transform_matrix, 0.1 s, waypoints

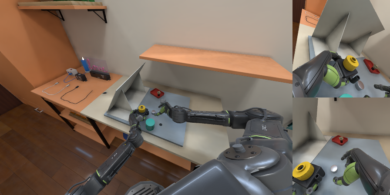R 476 -303 70, 48 42 -77, 66 -75 0, 42, tips 15 7 124, 15 86 125, 6 43 74, -10 40 66, -21 39 60. L 508 -186 56, 46 -78 -42, -86 -51 1, 60, tips 15 -11 124, 23 -86 125, 6 -85 126, -10 -43 56, -22 -42 51. Base. Head -25 42. Camera 97 -38 609, 67 -31 -67, -42 -91 0
right matrix: 0.581 0.657 0.480 0.476 0.505 -0.754 0.421 -0.303 0.639 -0.002 -0.769 0.070; gripper: 0.042; thumb: 0.015 0.007 0.124; index: 0.015 0.086 0.125; middle: 0.006 0.043 0.074; ring: -0.010 0.040 0.066; little: -0.021 0.039 0.060
left matrix: 0.222 -0.858 0.463 0.508 -0.358 -0.513 -0.780 -0.186 0.907 0.007 -0.421 0.056; gripper: 0.060; thumb: 0.015 -0.011 0.124; index: 0.023 -0.086 0.125; middle: 0.006 -0.085 0.126; ring: -0.010 -0.043 0.056; little: -0.022 -0.042 0.051
base: 0.000 0.000 0.000
head: -0.432 0.736

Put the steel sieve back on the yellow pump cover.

right matrix: 0.585 0.659 0.472 0.492 0.512 -0.752 0.415 -0.294 0.629 -0.001 -0.778 0.045; gripper: 0.032; thumb: 0.015 0.014 0.124; index: 0.015 0.077 0.125; middle: 0.006 0.044 0.073
left matrix: 0.233 -0.851 0.470 0.508 -0.356 -0.524 -0.774 -0.186 0.905 0.013 -0.425 0.056; gripper: 0.046; thumb: 0.020 -0.057 0.110; index: 0.022 -0.061 0.122; middle: 0.006 -0.061 0.119; ring: -0.011 -0.043 0.056
base: 0.000 0.000 0.001
head: -0.421 0.735
